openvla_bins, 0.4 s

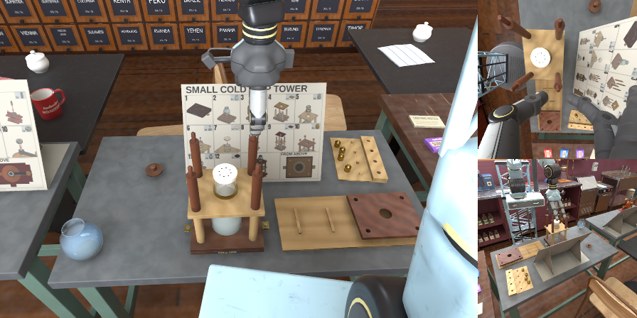R 35 -89 682, -1 70 71, -2 -71 70, 33, tips 0 -29 175, 30 125 157, 0 27 178, -30 125 157. Camera 765, 1 -70 -71

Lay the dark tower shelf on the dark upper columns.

152 129 126 128 128 128 89 128 119 128 128 128 128 128 137 128 128 128 128
